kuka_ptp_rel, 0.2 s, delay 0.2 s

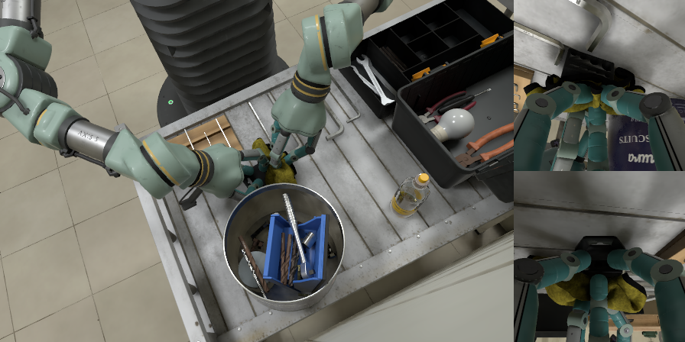R joints 67 31 -75 74 -102 81 34, 562 -87 21, -6 57 -82, -91 31 28, 20, tips 0 -18 146, 15 9 146, -16 8 146. L joints 63 17 -66 83 -138 89 91, 569 -29 43, 15 -44 -89, 53 79 -30, 5, tips 0 7 146, 9 -8 146, -10 -8 147. Torso joints 207. Base. Camera 859 -147 643, -43 9 -90, 44 89 -12

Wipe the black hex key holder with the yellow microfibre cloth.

R: PTP_REL {A1 -0.01, A2 0.05, A3 0.01, A4 0.10, A5 -0.01, A6 -0.02, A7 0.05}
R: GRIP(28.9)
R: SET_thumb({thumb_x 0.0, thumb_y 1.0, thumb_z 0.2})
L: PTP_REL {A1 -1.06, A2 1.27, A3 -0.51, A4 5.52, A5 -1.84, A6 0.99, A7 3.72}
L: GRIP(32.7)
